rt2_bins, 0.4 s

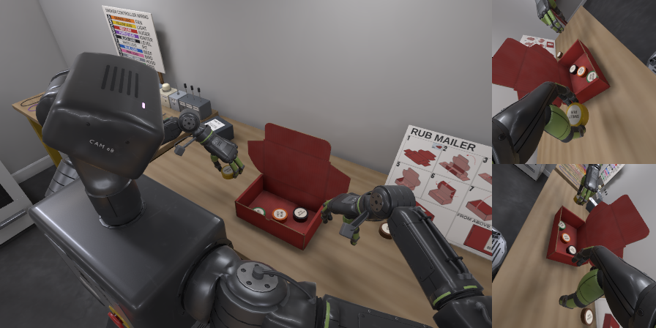R 423 -223 151, 10 -4 -99, 35 94 0, 75, tips 15 2 125, 24 92 125, 6 92 126, -10 40 66, -21 40 59. L 467 192 124, 20 3 -98, -18 98 0, 45, tips 15 -15 124, 24 -74 125, 6 -76 125, -10 -43 55, -22 -42 51. Base. Camera -103 -349 797, 60 49 -64, 59 -80 -6

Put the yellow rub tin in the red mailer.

0 128 128 128 128 128 128 56 128 128 128 128 128 128 128 128 128 128 128 128 128 128 128 152 56 127 130 123 107 175 128 128 128 128 128 128 128 128 128 128 128 128 128 128 128 128 128 128
